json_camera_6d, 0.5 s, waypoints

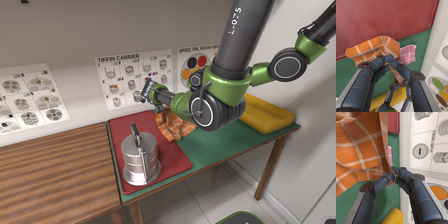R 85 -50 957, -39 21 90, -31 -94 9, 0, tips 0 -2 145, 12 4 147, -12 4 148. L -39 -13 878, 18 59 79, -14 -78 61, 0, tips 0 4 146, 12 -5 146, -12 -4 148. Base. Camera 570, -4 -86 -50
{"right": {"position": [0.085, -0.050, 0.957], "rotation": [-0.866, 0.248, -0.435, -0.315, -0.945, 0.089], "gripper": 0.000, "thumb": [0.000, -0.002, 0.145], "index": [0.012, 0.004, 0.147], "middle": [-0.012, 0.004, 0.148]}, "left": {"position": [-0.039, -0.013, 0.878], "rotation": [-0.974, 0.220, 0.057, -0.140, -0.779, 0.611], "gripper": 0.000, "thumb": [0.000, 0.004, 0.146], "index": [0.012, -0.005, 0.146], "middle": [-0.012, -0.004, 0.148]}, "base": [0.000, 0.000, 0.000]}

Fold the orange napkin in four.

{"right": {"position": [0.067, -0.051, 0.991], "rotation": [-0.878, 0.071, -0.474, -0.154, -0.978, 0.139], "gripper": 0.000, "thumb": [0.000, 0.020, 0.132], "index": [0.012, -0.012, 0.138], "middle": [-0.012, -0.015, 0.137]}, "left": {"position": [-0.061, -0.013, 0.914], "rotation": [-0.971, 0.234, 0.051, -0.155, -0.777, 0.611], "gripper": 0.001, "thumb": [0.000, -0.019, 0.132], "index": [0.012, 0.012, 0.138], "middle": [-0.012, 0.015, 0.137]}, "base": [0.000, 0.000, 0.000]}
